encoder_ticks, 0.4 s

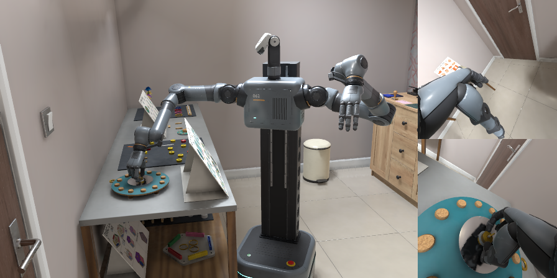R joints 12 93 -36 98 81 -29 12, 542 -518 34, 0 -2 -100, 100 8 0, 10, tips 15 27 107, 25 63 108, 6 44 65, -13 41 58. L joints 14 75 24 127 77 -99 33, 475 376 349, 0 0 -100, -100 0 0, 96, tips 17 13 122, 29 -106 123, 6 -107 125, -18 -107 121. Torso joints 617. Base. Camera 1896 460 736, -87 -39 -30, -39 92 -5
2182,3101,1640,3164,2967,1719,2182,10,15,27,107,25,63,108,6,44,65,-13,41,58,2205,2898,2322,3496,2922,920,2429,96,17,13,122,29,-106,123,6,-107,125,-18,-107,121,617,0,0,2048

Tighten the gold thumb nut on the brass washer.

2105,3033,1703,3218,2545,1551,2779,0,20,45,100,24,47,99,6,45,64,-13,42,56,2199,2898,2320,3498,2918,926,2429,96,17,13,122,29,-106,123,6,-107,125,-18,-107,121,620,0,0,2048
